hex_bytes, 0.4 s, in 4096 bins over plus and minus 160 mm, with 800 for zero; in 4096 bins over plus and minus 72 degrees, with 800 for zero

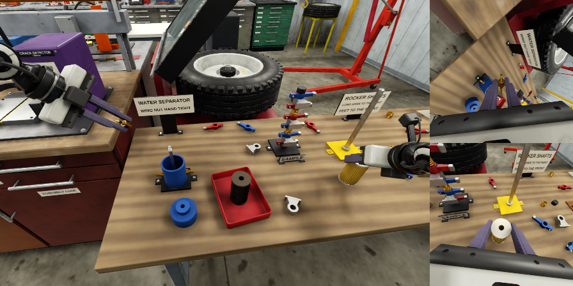R 448 437 413, 14 74 66, 98 0 -21, 53. L -253 313 438, 45 80 41, 27 -56 79, 20. Base. Head 15 41. Camera 526, 0 66 75, 100 0 0

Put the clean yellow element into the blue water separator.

98480165E800800800A19800800800800800800FFF800800800800800
